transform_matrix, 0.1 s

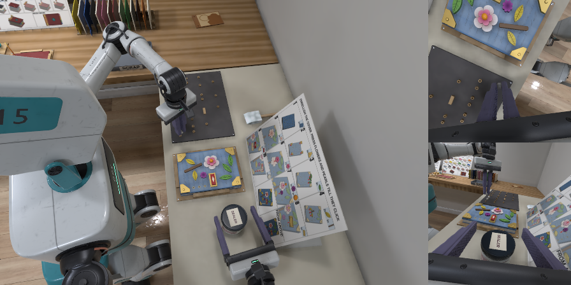R 438 -186 96, 7 95 -31, 100 -7 0, 105. L 375 179 70, 0 0 -100, -92 -38 0, 11. Base. Camera 284 -343 898, 20 45 -87, 94 -35 3
right matrix: 0.023 0.997 0.071 0.438 0.305 -0.075 0.949 -0.186 0.952 0.000 -0.306 0.096; gripper: 0.105
left matrix: 0.382 -0.924 0.004 0.375 -0.924 -0.382 -0.003 0.179 0.004 -0.003 -1.000 0.070; gripper: 0.011
base: 0.000 0.000 0.000

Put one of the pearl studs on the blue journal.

right matrix: 0.022 0.997 0.069 0.438 0.306 -0.072 0.949 -0.186 0.952 0.000 -0.307 0.096
left matrix: 0.536 -0.844 -0.001 0.379 -0.844 -0.536 -0.003 0.126 0.001 0.003 -1.000 0.072; gripper: 0.008
